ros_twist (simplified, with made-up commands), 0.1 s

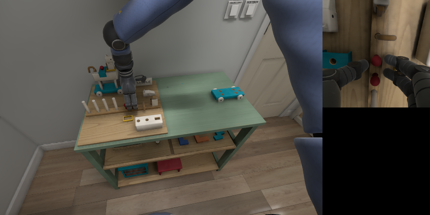R 667 139 63, 0 0 -100, -99 -15 0, 30, tips 0 -27 177, 15 25 178, -15 25 178. Camera 136 -3 589, 68 -1 -73, -2 -100 0

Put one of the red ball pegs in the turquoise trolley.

twist: {linear: {x: 0.000, y: 0.000, z: 0.000}, angular: {x: 0.00, y: 0.00, z: 0.00}}
gripper: {position: 0.024}
thumb: {thumb_x: 0.000, thumb_y: 0.053, thumb_z: -0.001}
index: {index_x: 0.000, index_y: -0.042, index_z: -0.003}
middle: {middle_x: 0.000, middle_y: -0.043, middle_z: -0.003}
